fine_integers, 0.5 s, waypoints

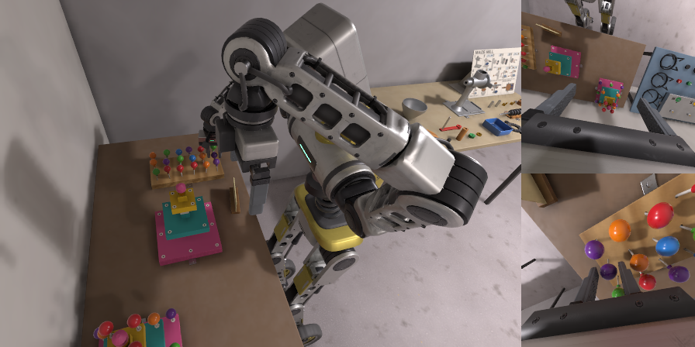R 284 -430 81, -5 -5 -100, 97 -26 -4, 36. L 345 209 606, 0 0 -100, 0 100 0, 110. Base. Camera 451 529 962, -27 -65 -71, -95 29 9
28395,-42986,8118,24801,19098,-1113,3642,34519,20912,60583,13,-31412,27,11000,0,0,0

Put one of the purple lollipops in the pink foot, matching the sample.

28394,-42985,8118,24798,19099,-1110,2342,34532,20902,60584,13,-31413,27,11000,0,1,4
